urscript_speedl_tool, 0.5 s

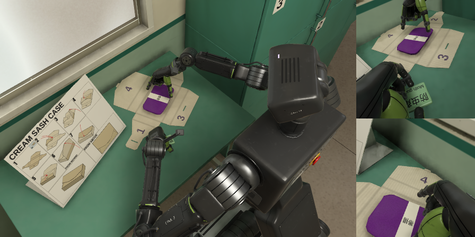R -88 1168 931, -14 93 -34, -92 0 39, 69, tips 15 -10 123, 16 103 125, 6 44 74, -10 40 66, -21 39 59. L -46 1177 675, 35 92 16, 43 0 -90, 24, tips 16 -19 107, 17 -74 108, 6 -44 67, -10 -42 59, -21 -41 53. Base. Camera 2028, 0 83 56, 100 0 0

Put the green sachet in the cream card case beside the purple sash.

speedl(in_tool([-0.128, -0.158, -0.047, 0.32, -0.06, -0.39]), a=5) # right
rq_move(118) # right
set_thumb([0.000, 0.008, -0.001]) # right
set_index([0.000, -0.008, 0.000]) # right
set_middle([0.000, 0.000, 0.000]) # right
set_ring([0.000, 0.000, 0.000]) # right
set_little([0.000, 0.000, 0.000]) # right
speedl(in_tool([0.030, -0.194, 0.006, 0.24, -0.02, -0.57]), a=5) # left
rq_move(230) # left
set_thumb([0.000, -0.004, -0.001]) # left
set_index([0.000, 0.004, 0.000]) # left
set_middle([0.000, -0.002, -0.002]) # left
set_ring([0.000, 0.000, 0.000]) # left
set_little([-0.001, 0.000, -0.002]) # left
set_base([0.000, 0.000, 0.000])
